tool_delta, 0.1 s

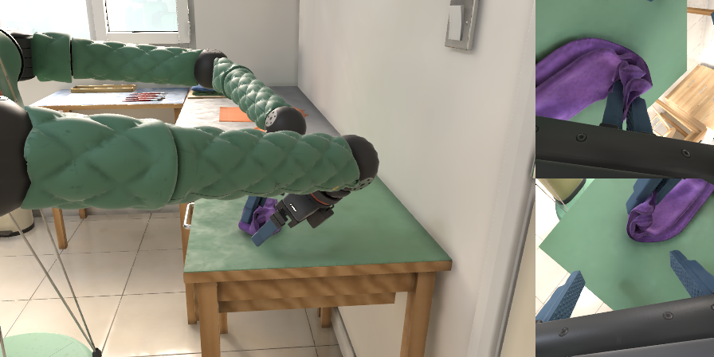R 20 386 772, -53 74 41, 62 0 79, 106. L -38 410 860, -36 81 -46, -50 -59 -64, 6. Base. Camera 1220, 0 35 94, 100 0 0

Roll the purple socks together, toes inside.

R500500500 L499495498482500500499 B500500500
